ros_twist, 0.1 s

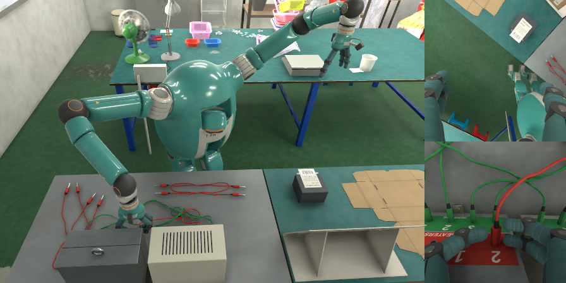R 322 -520 105, 8 -4 -100, 49 87 1, 19, tips 0 -19 130, 12 17 131, -12 18 131. L 398 382 522, 0 0 -100, 0 -100 0, 126, tips 0 75 145, 12 -74 147, -12 -74 147. Base. Camera 947 -673 1052, -59 47 -65, 61 79 2

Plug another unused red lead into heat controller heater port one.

right_twist: {linear: {x: -0.057, y: 0.037, z: 0.113}, angular: {x: 0.00, y: 0.00, z: 0.00}}
right_gripper: {position: 0.019}
right_thumb: {thumb_x: 0.000, thumb_y: 0.000, thumb_z: 0.000}
right_index: {index_x: 0.000, index_y: 0.000, index_z: 0.000}
right_middle: {middle_x: 0.000, middle_y: 0.000, middle_z: 0.000}
left_twist: {linear: {x: 0.000, y: 0.000, z: 0.000}, angular: {x: 0.00, y: 0.00, z: 0.00}}
left_gripper: {position: 0.126}
left_thumb: {thumb_x: 0.000, thumb_y: 0.000, thumb_z: 0.000}
left_index: {index_x: 0.000, index_y: 0.000, index_z: 0.000}
left_middle: {middle_x: 0.000, middle_y: 0.000, middle_z: 0.000}
cmd_vel: {linear: {x: 0.000, y: 0.000}, angular: {z: 0.00}}
